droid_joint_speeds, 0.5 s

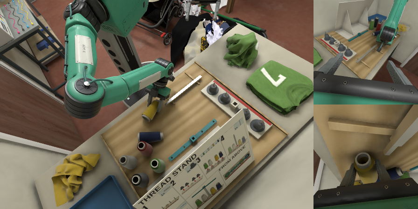R joints 99 47 -132 126 -111 97 -4, 411 -358 30, -3 -63 -78, 100 -4 0, 47. L joints 33 30 -24 132 -103 72 -16, 471 40 253, 22 -88 -41, -98 -21 -7, 110. Torso joints 624. Camera 704 -587 769, -35 30 -89, 86 49 -17

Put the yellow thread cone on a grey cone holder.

[0.27, 0.14, 0.24, -0.02, 0.41, -0.07, -0.15, 0.67, 0.00, 0.00, 0.00, 0.00, 0.00, 0.00, 0.00, 0.00, -0.001]
